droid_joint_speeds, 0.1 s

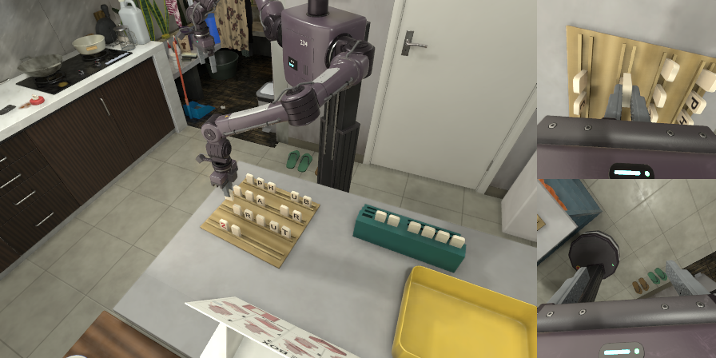R joints 7 132 1 125 -70 39 130, 354 -372 389, 0 0 -100, 0 -100 0, 110. L joints 88 19 -110 70 -69 4 -96, 557 110 117, 1 0 -100, -86 -52 -1, 11. Torso joints 837. Base. Camera 825 894 943, -36 -63 -69, -83 55 -6

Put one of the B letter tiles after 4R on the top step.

[0.00, 0.00, 0.00, 0.00, 0.00, 0.00, 0.00, 0.00, -0.06, 1.02, 0.35, 1.11, -0.25, -0.37, 1.61, 1.00, 0.000, 0.000, 0.000, 0.00]
